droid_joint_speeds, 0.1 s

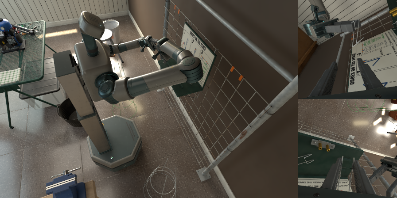R joints 115 25 -106 121 87 -52 90, 542 39 1105, 27 41 -87, -22 91 36, 32. L joints 21 42 -19 108 148 -41 -12, 591 162 1141, 30 -89 36, 42 -22 -88, 55. Torso joints 733. Base. Camera 17 -855 1959, 25 55 -80, 91 -40 1

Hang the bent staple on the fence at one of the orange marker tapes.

[-0.66, 0.23, 0.59, -0.48, 1.13, 0.26, -1.69, 1.00, -0.02, -0.06, 0.05, 0.01, -0.07, 0.02, 0.06, 0.57, -0.001, 0.000, 0.000, 0.00]
